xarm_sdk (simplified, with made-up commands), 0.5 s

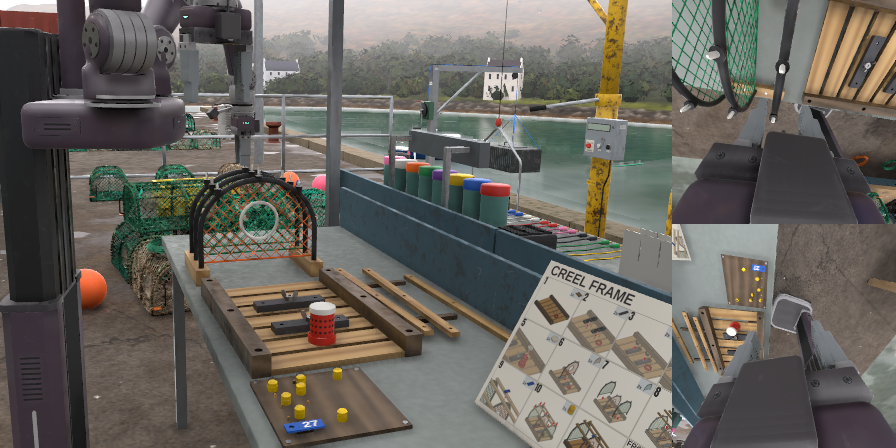R 231 -408 562, 0 1 -100, -87 -50 0, 74. L 276 479 355, 0 0 -100, 20 -98 0, 46. Base. Camera 259 -1454 591, 14 97 -21, 99 -14 2
right.set_servo_cartesian([231.0, -407.6, 561.9, -179.7, 0.2, -60.2])
right.set_gripper_position(673)
left.set_servo_cartesian([275.8, 478.8, 355.5, -179.9, -0.2, 11.5])
left.set_gripper_position(413)
base.move(0.0, 0.0, 0.0)

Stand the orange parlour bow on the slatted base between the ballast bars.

right.set_servo_cartesian([232.3, -406.9, 561.5, -179.8, 0.2, -60.2])
left.set_servo_cartesian([321.0, 500.0, 307.9, -179.9, -0.2, 11.6])
base.move(-0.1, 0.0, 0.0)
